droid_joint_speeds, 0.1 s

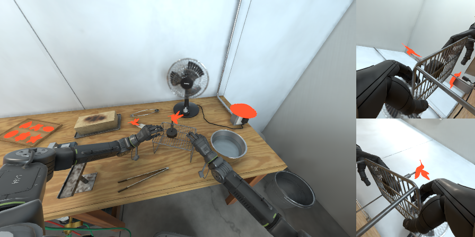R joints 17 27 -47 99 32 16 -16, 527 10 893, 77 55 -33, 10 40 91, 34, tips 13 16 104, 20 63 105, 5 62 105, -8 34 56, -18 32 50. L joints 58 56 -98 84 48 57 5, 546 173 892, 65 -69 -32, -1 41 -91, 34, tips 13 -16 104, 20 -62 105, 5 -63 105, -8 -34 56, -18 -33 50. Torso joints 689. Base. Head 9 41. Camera 136 13 1367, 74 11 -66, 15 -99 0

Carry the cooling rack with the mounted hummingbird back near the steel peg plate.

[0.00, 0.00, 0.00, 0.00, 0.00, 0.00, 0.00, 0.65, -0.001, 0.027, 0.000, 0.000, -0.020, 0.000, 0.000, -0.021, 0.000, 0.000, 0.000, 0.000, 0.000, 0.000, 0.000, 0.00, 0.00, 0.00, 0.00, 0.00, 0.00, 0.00, 0.65, -0.001, -0.026, 0.000, 0.000, 0.026, 0.000, 0.000, 0.029, -0.003, 0.000, 0.000, 0.000, 0.000, 0.000, 0.000, 0.000, 0.000, 0.000, 0.00, 0.00, 0.00]
